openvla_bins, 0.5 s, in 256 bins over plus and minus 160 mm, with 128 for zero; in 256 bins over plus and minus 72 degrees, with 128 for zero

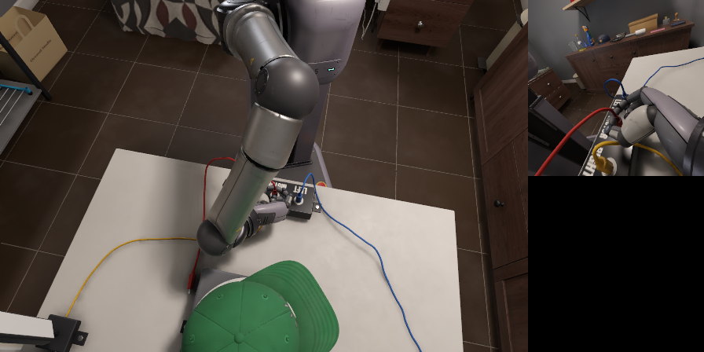R 29 25 766, 11 -57 81, 97 25 5, 0, tips 15 31 91, 17 41 89, 6 38 52, -9 36 47. Base. Camera 755, 2 -46 -89

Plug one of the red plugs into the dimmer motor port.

128 128 127 128 128 128 2 128 130 127 128 127 129 128 128 128 128 128 128 128 128 128
